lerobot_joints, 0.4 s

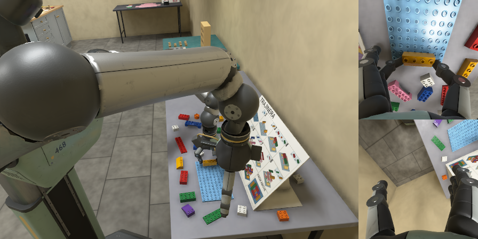R joints 123 0 -116 82 -69 37 81, 542 35 1094, 0 0 -100, 0 100 0, 126, tips 0 -75 145, 23 74 147, 0 74 147, -23 74 147. L joints 55 71 -79 106 -71 -17 144, 410 406 792, 1 0 -100, -92 -40 -1, 57, tips 0 38 145, 23 -79 145, 0 -36 146, -23 -87 142. Torso joints 759. Base. Camera 572 -357 1558, -30 77 -57, 94 32 -6
{"right_j1.pos": 123.4, "right_j2.pos": -0.4, "right_j3.pos": -116.3, "right_j4.pos": 81.8, "right_j5.pos": -68.8, "right_j6.pos": 36.7, "right_j7.pos": 81.3, "right_grip.pos": 100, "right_thumb_x.pos": 0.0, "right_thumb_y.pos": -75.3, "right_thumb_z.pos": 145.1, "right_index_x.pos": 23.0, "right_index_y.pos": 73.6, "right_index_z.pos": 146.7, "right_middle_x.pos": 0.0, "right_middle_y.pos": 73.6, "right_middle_z.pos": 146.7, "right_ring_x.pos": -23.0, "right_ring_y.pos": 73.6, "right_ring_z.pos": 146.7, "left_j1.pos": 54.7, "left_j2.pos": 71.5, "left_j3.pos": -78.9, "left_j4.pos": 106.3, "left_j5.pos": -70.7, "left_j6.pos": -16.9, "left_j7.pos": 144.4, "left_grip.pos": 45, "left_thumb_x.pos": 0.0, "left_thumb_y.pos": 38.1, "left_thumb_z.pos": 144.7, "left_index_x.pos": 23.0, "left_index_y.pos": -78.7, "left_index_z.pos": 144.6, "left_middle_x.pos": 0.0, "left_middle_y.pos": -36.3, "left_middle_z.pos": 146.3, "left_ring_x.pos": -23.0, "left_ring_y.pos": -86.8, "left_ring_z.pos": 141.5, "t1.pos": 759.1, "forward.pos": 0.0, "left.pos": 0.0, "turn_left.pos": 0.0}

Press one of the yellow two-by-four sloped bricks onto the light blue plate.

{"right_j1.pos": 123.4, "right_j2.pos": -0.4, "right_j3.pos": -116.3, "right_j4.pos": 81.8, "right_j5.pos": -68.8, "right_j6.pos": 36.7, "right_j7.pos": 81.3, "right_grip.pos": 100, "right_thumb_x.pos": 0.0, "right_thumb_y.pos": -75.3, "right_thumb_z.pos": 145.1, "right_index_x.pos": 23.0, "right_index_y.pos": 73.6, "right_index_z.pos": 146.8, "right_middle_x.pos": 0.0, "right_middle_y.pos": 73.6, "right_middle_z.pos": 146.8, "right_ring_x.pos": -23.0, "right_ring_y.pos": 73.6, "right_ring_z.pos": 146.8, "left_j1.pos": 54.0, "left_j2.pos": 71.1, "left_j3.pos": -79.2, "left_j4.pos": 105.4, "left_j5.pos": -69.6, "left_j6.pos": -17.3, "left_j7.pos": 143.6, "left_grip.pos": 33, "left_thumb_x.pos": 0.0, "left_thumb_y.pos": 9.1, "left_thumb_z.pos": 136.4, "left_index_x.pos": 23.0, "left_index_y.pos": -78.7, "left_index_z.pos": 144.6, "left_middle_x.pos": 0.0, "left_middle_y.pos": 7.7, "left_middle_z.pos": 129.5, "left_ring_x.pos": -23.0, "left_ring_y.pos": -89.3, "left_ring_z.pos": 140.0, "t1.pos": 759.1, "forward.pos": 0.0, "left.pos": 0.0, "turn_left.pos": 0.0}
